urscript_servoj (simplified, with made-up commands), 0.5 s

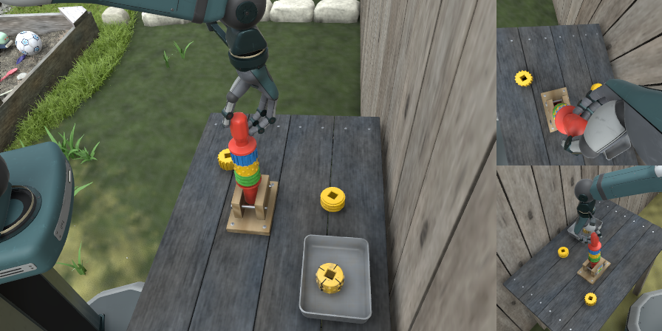R joints -2 23 91 65 -8, 534 25 1042, -58 -11 -81, 79 14 -59, 38, tips 15 20 124, 21 73 125, 4 74 125. Torso joints 606. Camera 481 -560 1533, 7 69 -72, 97 -22 -12
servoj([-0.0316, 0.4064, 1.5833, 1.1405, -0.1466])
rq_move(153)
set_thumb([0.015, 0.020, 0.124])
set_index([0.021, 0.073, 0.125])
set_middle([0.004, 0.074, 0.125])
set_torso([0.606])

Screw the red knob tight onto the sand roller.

servoj([0.0352, 0.3270, 1.7032, 1.1055, 0.9787])
rq_move(192)
set_thumb([0.018, 0.052, 0.115])
set_index([0.020, 0.053, 0.120])
set_middle([0.005, 0.064, 0.122])
